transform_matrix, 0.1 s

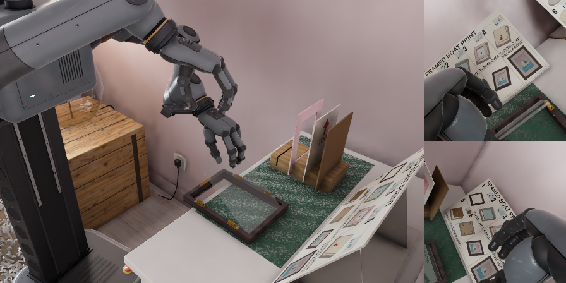R 588 -14 367, 10 7 -99, 90 41 12, 40, tips 17 19 124, 26 75 125, 6 75 125, -15 76 121. L 560 132 137, 34 -8 -94, -91 22 -35, 41, tips 16 -17 123, 26 -75 125, 6 -75 124, -13 -40 66. Base. Camera 906 -543 666, -42 73 -53, 86 51 2
right matrix: -0.417 0.903 0.104 0.588 0.909 0.411 0.067 -0.014 0.018 0.123 -0.992 0.367; gripper: 0.040; thumb: 0.017 0.019 0.124; index: 0.026 0.075 0.125; middle: 0.006 0.075 0.125; ring: -0.015 0.076 0.121
left matrix: -0.238 -0.909 0.342 0.560 -0.971 0.223 -0.081 0.132 -0.003 -0.352 -0.936 0.137; gripper: 0.041; thumb: 0.016 -0.017 0.123; index: 0.026 -0.075 0.125; middle: 0.006 -0.075 0.124; ring: -0.013 -0.040 0.066
base: 0.000 0.000 0.000

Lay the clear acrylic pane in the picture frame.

right matrix: -0.416 0.903 0.104 0.588 0.909 0.411 0.067 -0.014 0.017 0.123 -0.992 0.367; thumb: 0.017 0.018 0.124; ring: -0.016 0.076 0.121
left matrix: -0.220 -0.917 0.332 0.545 -0.975 0.204 -0.081 0.135 0.007 -0.341 -0.940 0.112; thumb: 0.017 -0.017 0.124; ring: -0.013 -0.040 0.067
